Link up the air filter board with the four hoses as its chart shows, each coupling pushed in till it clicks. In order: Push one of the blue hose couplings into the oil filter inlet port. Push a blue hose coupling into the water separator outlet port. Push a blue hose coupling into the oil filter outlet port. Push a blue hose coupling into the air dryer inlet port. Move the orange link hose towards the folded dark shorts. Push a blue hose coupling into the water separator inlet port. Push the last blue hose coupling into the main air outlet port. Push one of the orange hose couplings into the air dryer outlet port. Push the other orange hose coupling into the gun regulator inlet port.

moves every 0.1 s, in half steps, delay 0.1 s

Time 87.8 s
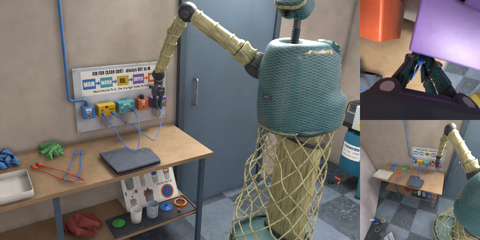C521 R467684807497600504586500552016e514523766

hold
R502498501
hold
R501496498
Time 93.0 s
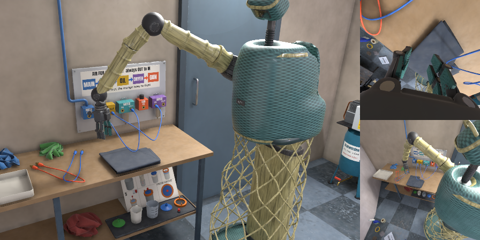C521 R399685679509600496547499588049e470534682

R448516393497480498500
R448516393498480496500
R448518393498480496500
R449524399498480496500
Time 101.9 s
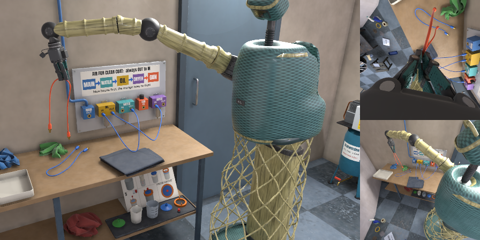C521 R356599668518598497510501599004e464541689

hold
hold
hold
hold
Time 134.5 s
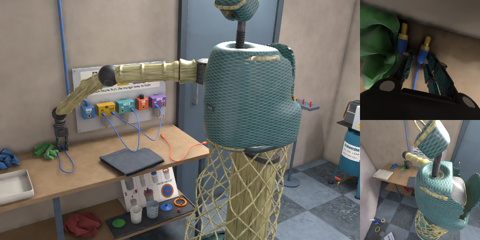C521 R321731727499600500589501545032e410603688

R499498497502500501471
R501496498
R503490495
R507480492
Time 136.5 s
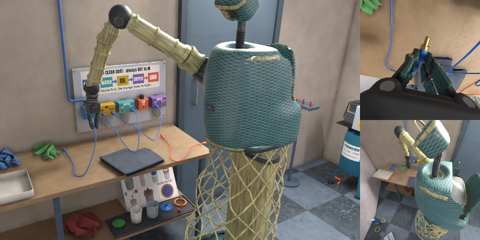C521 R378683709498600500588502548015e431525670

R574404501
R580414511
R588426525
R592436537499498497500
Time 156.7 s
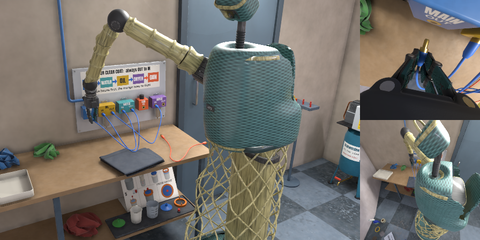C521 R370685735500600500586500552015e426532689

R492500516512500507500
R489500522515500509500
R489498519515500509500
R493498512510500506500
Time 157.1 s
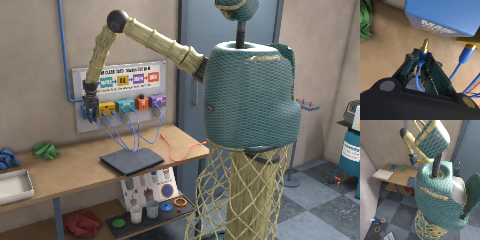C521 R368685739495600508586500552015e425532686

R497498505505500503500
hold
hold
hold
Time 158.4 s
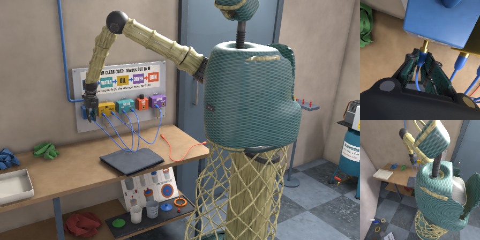C521 R366685742492599513586500552015e425533685

hold
hold
R499500502
hold
R498500503
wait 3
R498502503
hold
R500500504
R501500503501500498500
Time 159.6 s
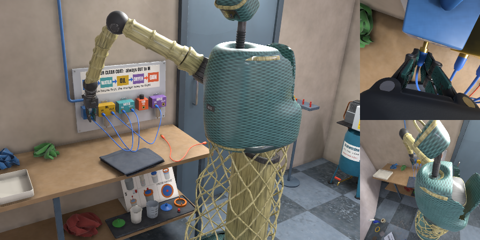C521 R366685742492599513586500552015e425534686

R500500504
hold
R498502503
R496500502
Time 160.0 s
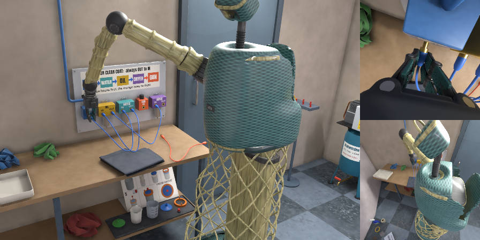C521 R366685742493599513586499552015e425534685

R498498503
hold
hold
hold
R501496503
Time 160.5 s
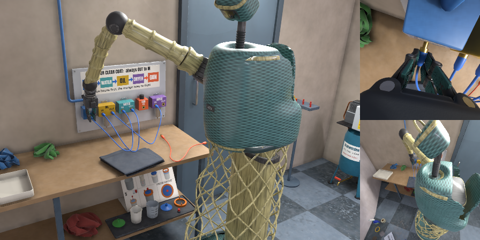C521 R366685742493599513586499552015e425534685

R501498505
R501500505
hold
R501498503
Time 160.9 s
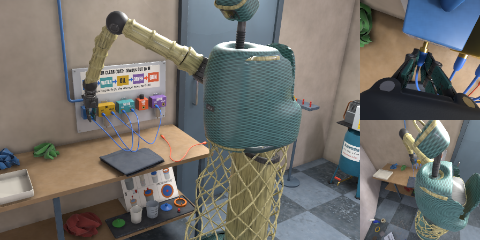C521 R366685743493599513585499552015e425534685

hold
R500498504
R500498504501502503500
hold
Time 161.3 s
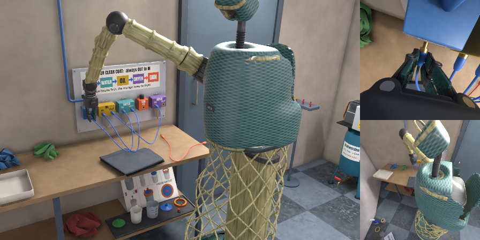C521 R366685742493599513585499552015e425534685

R501500505
R501502505
R500502504
R500504504
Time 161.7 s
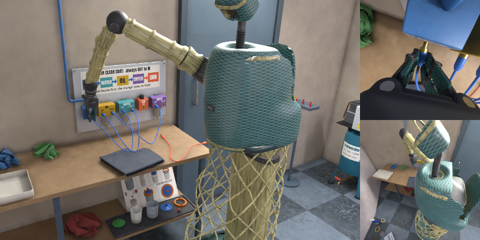C521 R366685742492599513586500552015e425533686

R498504503
hold
R496504502498500499500
R496502502
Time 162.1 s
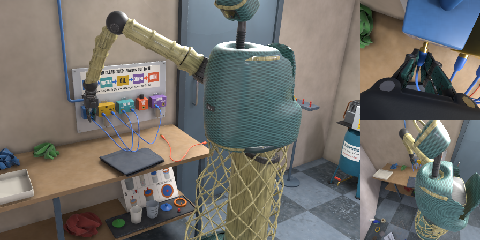C521 R366685742492599514586500551015e425534685

R495502501
hold
R495500501
R493500500
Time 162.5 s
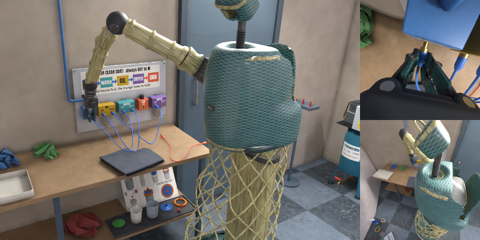C521 R366685742492599513586500551015e425534685

R495498501
R495496501
R495494501
R496494502
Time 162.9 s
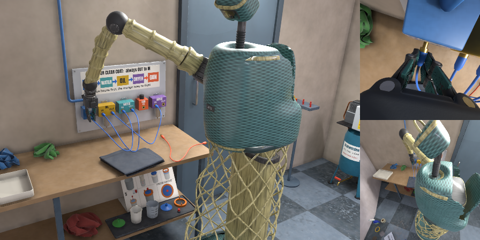C521 R366685742493599513586500551015e425534685

R498494503
hold
R499492502
R501492503
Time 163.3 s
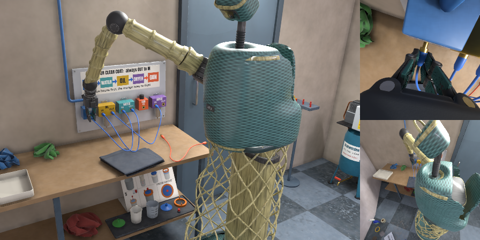C521 R366685742493599512586500551015e425534686

R501494505
R503494507
R504496505
R504496505
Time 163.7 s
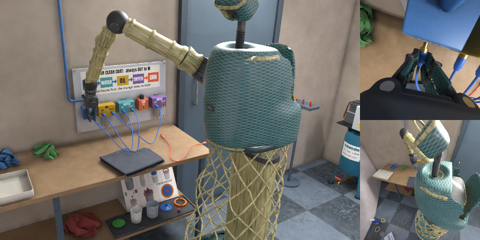C521 R366685743493599512585500552015e425533687

R505498508
R505500508
R505502508
hold
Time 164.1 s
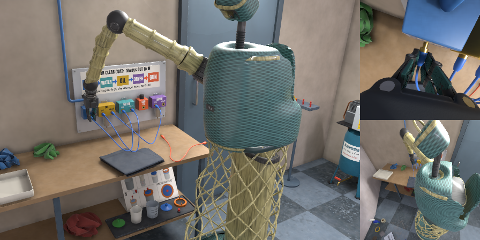C521 R366685743492599512585501553015e425533687

R505504508
R505508508
R503508507
R501508505
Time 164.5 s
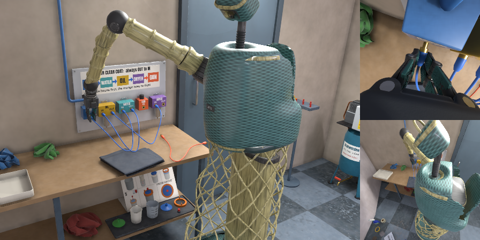C521 R366685743491599513585501553015e425533687

R500506504
R499504506498502499500
R497502505497502501500
R498500503
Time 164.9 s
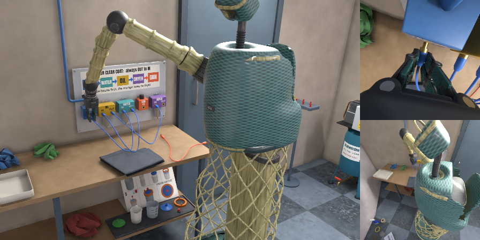C521 R366685743491599513585501552015e425533686

R498498503
hold
R498496503
R498498503
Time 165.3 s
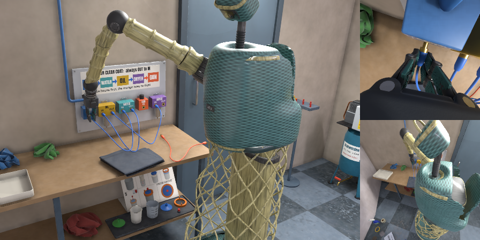C521 R366685743491599512586501551015e425533687

hold
R495498501
hold
R495496501
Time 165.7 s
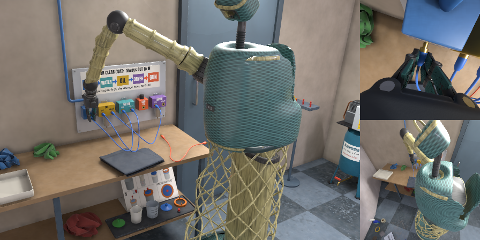C521 R366685743492599512586501551015e425533687

R493494500
R491494499
R491492499
R489490498
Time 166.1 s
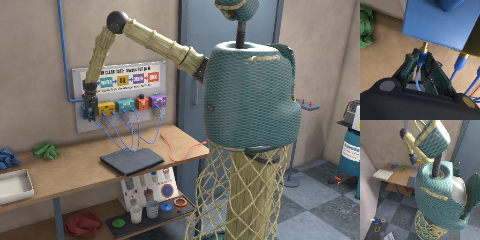C521 R366685742492599512586501550015e425533686

R491490499
R495494501502498501500
R498496503500500500500
R502498501503500499500
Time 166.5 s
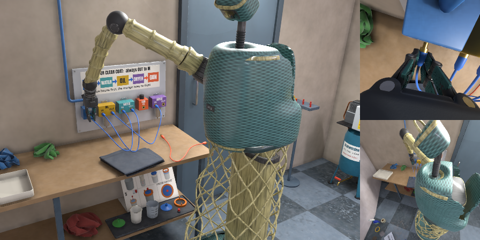C521 R366685742493599511587500550015e425534686

R504500500503500499500
R505500499
R504500500
R503500502
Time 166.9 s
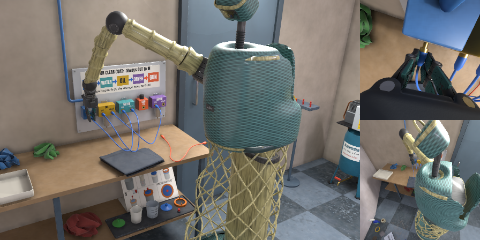C521 R366685742493599512586500550015e425534685

R502500504
R501500505
hold
R500500504499502502500
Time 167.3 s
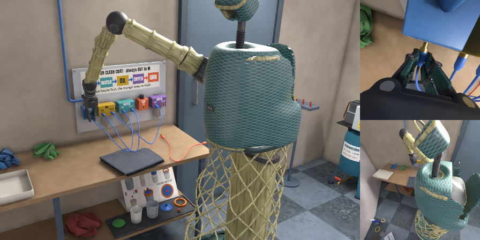C521 R366685742494599512586500551015e425534686

R505494508
R510494511
hold
R510494511
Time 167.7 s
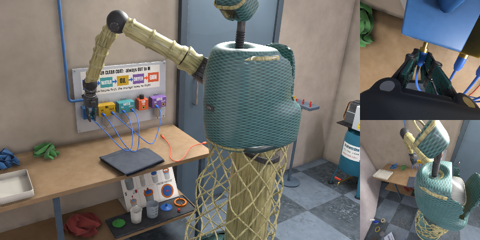C521 R366685743493599510586501551015e425533688

R506496509502502501500
R503498507500500500500
R501500505500500500500
R499500502499502502500
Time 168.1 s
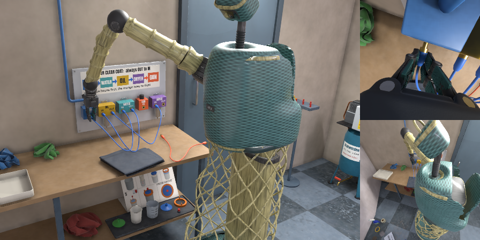C521 R366684743492599509585502553015e425532690

R499502497499502502500
R499502497
R498502499
R497500501
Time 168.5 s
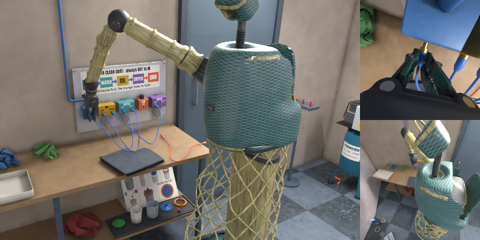C521 R366685743491599509585502552015e426532690

R491500499
R489500495
R490500497499498502500
R491500499
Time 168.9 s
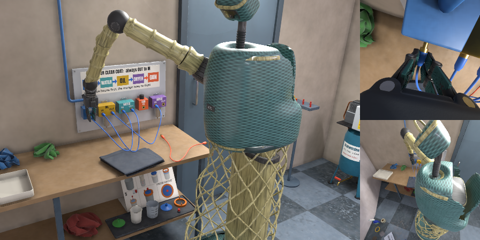C521 R366685742492599510586502551015e425533689

R493498500
R495498501500496500500
R496498502501496498500
R499498502502498497500
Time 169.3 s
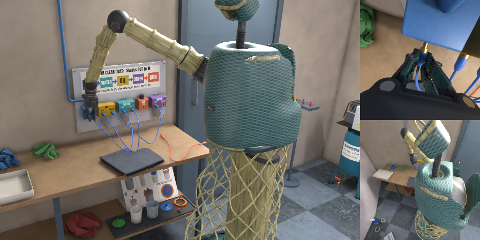C521 R366685743493599509586502551015e425533689

R501498503
R501498505503498499500
hold
hold
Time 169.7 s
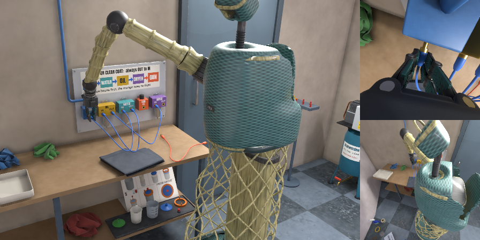C521 R366685743494599510585500552015e425533688

R501496505
hold
R503498507
hold
R505496508
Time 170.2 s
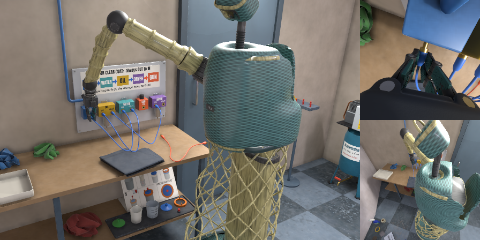C521 R366685743494599510585500553015e425533688

R506498509
R508498510
R510500511
hold
